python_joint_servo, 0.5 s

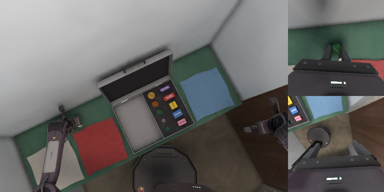R joints -6 132 18 120 -73 40 121, 388 -327 1134, 0 0 -100, 26 -97 0, 110. L joints 75 87 -102 85 -52 -2 105, 414 570 831, 19 7 -98, 29 -96 -1, 31. Torso joints 750. Base. Camera 335 175 2110, 18 0 -98, 2 -100 0
right.servo_j([-0.107, 2.310, 0.317, 2.101, -1.266, 0.698, 2.115])
right.gripper.move(0.110)
left.servo_j([1.310, 1.523, -1.774, 1.490, -0.907, -0.039, 1.836])
left.gripper.move(0.031)
torso.move(0.750)
base.move(0.000, 0.000, 0.000)

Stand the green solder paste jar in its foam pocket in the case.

left.servo_j([1.330, 1.543, -1.749, 1.509, -0.952, -0.044, 1.832])
left.gripper.move(0.026)
